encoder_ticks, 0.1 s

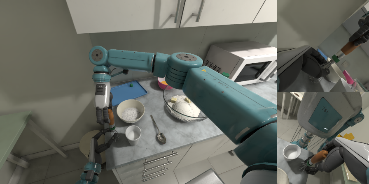R joints 92 11 -87 68 126 -97 -95, 413 -21 199, -3 0 -100, -91 42 3, 36, tips 15 21 124, 21 72 125, 4 72 125. L joints -10 7 -29 102 -2 5 91, 409 -16 73, 39 -92 3, -92 -39 -2, 17, tips 15 -28 124, 21 -59 125, 5 -63 125. Torso joints 402. Base. Head -22 41. Camera 117 -31 557, 70 -28 -66, -38 -93 0
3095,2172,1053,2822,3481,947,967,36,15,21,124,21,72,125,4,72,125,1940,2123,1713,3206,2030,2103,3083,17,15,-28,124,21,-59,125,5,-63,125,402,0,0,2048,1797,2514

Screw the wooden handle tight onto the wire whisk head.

3094,2201,1057,2873,3469,973,975,36,15,20,124,21,72,125,4,72,125,1941,2124,1714,3204,2030,2105,3084,2,14,-53,116,20,-44,119,5,-51,119,402,0,0,2048,1799,2514
